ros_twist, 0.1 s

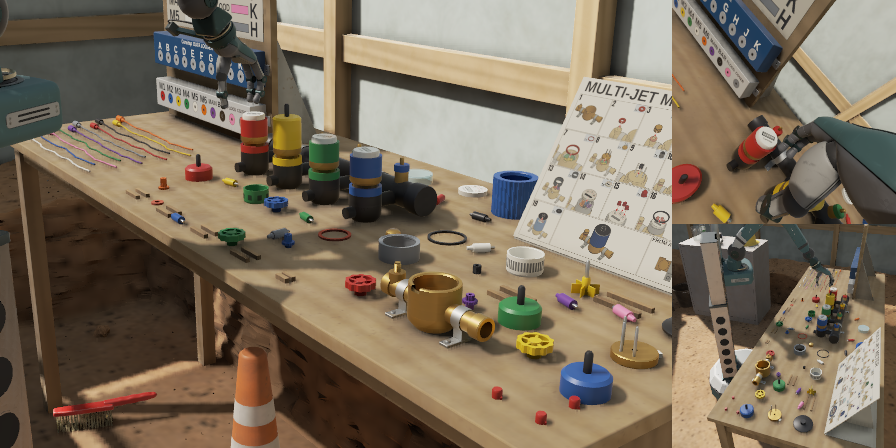R 606 -145 175, 0 0 -100, 96 -28 0, 65, tips 15 6 124, 24 86 125, 7 87 125. Base. Camera -943 -1023 504, 87 37 -32, 39 -92 1

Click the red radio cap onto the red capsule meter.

twist: {linear: {x: -0.023, y: 0.202, z: -0.143}, angular: {x: 0.00, y: 0.00, z: 0.35}}
gripper: {position: 0.065}
thumb: {thumb_x: 0.000, thumb_y: 0.000, thumb_z: 0.000}
index: {index_x: 0.000, index_y: 0.000, index_z: 0.000}
middle: {middle_x: 0.000, middle_y: 0.000, middle_z: 0.000}
cmd_vel: {linear: {x: 0.000, y: 0.000}, angular: {z: 0.00}}
